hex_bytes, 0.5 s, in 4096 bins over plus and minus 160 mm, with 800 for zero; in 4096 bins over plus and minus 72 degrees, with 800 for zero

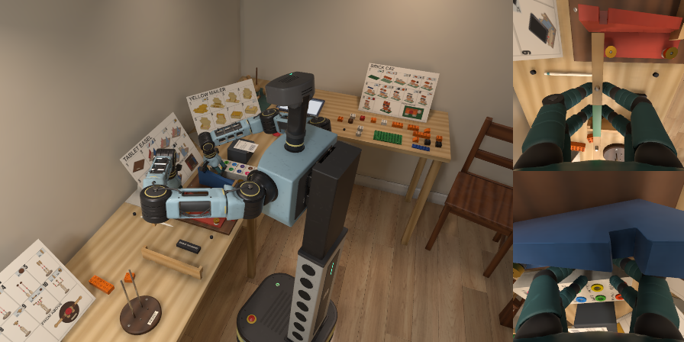R -183 1158 1400, 13 97 22, -87 0 49, 33, tips 19 -24 131, 19 25 131, -19 25 131, -19 -24 131. L -330 1050 1086, -3 100 2, 94 4 -34, 5, tips 19 9 130, 19 -12 131, -19 -12 130, -19 9 130. Base. Camera 1212, 1 64 77, 100 -1 0

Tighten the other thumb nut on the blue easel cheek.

8067E58058418028EFB53800800800800800800800800800800800800800800800800800800FFF80080080080080080080080080080080080D800800800
